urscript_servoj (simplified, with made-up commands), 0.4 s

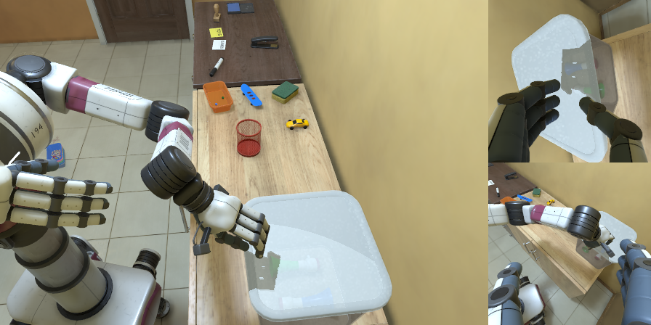R joints 170 57 50 129 -47 -41 84, 398 -110 516, 47 64 -61, 87 -47 17, 126, tips 0 -75 145, 23 74 147, 0 74 147, -23 74 147. L joints 72 5 121 86 32 97 -124, 652 -24 275, 63 -4 -78, -77 5 -63, 25, tips 0 22 145, 23 -21 147, 0 -21 146, -23 -21 147. Torso joints 337. Camera 711 -366 903, -14 66 -74, 98 20 -1
right: servoj([2.9597, 0.9951, 0.8726, 2.2437, -0.8276, -0.7242, 1.4657])
right: rq_move(0)
right: set_thumb([0.000, -0.075, 0.145])
right: set_index([0.023, 0.074, 0.147])
right: set_middle([0.000, 0.074, 0.147])
right: set_ring([-0.023, 0.074, 0.147])
left: servoj([1.2636, 0.0927, 2.1164, 1.5010, 0.5614, 1.7008, -2.1618])
left: rq_move(204)
left: set_thumb([0.000, 0.022, 0.145])
left: set_index([0.023, -0.021, 0.147])
left: set_middle([0.000, -0.021, 0.146])
left: set_ring([-0.023, -0.021, 0.147])
set_torso([0.337])

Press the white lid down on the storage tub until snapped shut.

right: servoj([2.9597, 0.9956, 0.8733, 2.2424, -0.8263, -0.7258, 1.4644])
left: servoj([1.3629, 0.0326, 2.1620, 1.1110, 0.6413, 1.5428, -2.3764])
left: rq_move(201)
left: set_thumb([0.000, 0.023, 0.145])
left: set_index([0.023, -0.022, 0.147])
left: set_middle([0.000, -0.021, 0.147])
left: set_ring([-0.023, -0.021, 0.146])
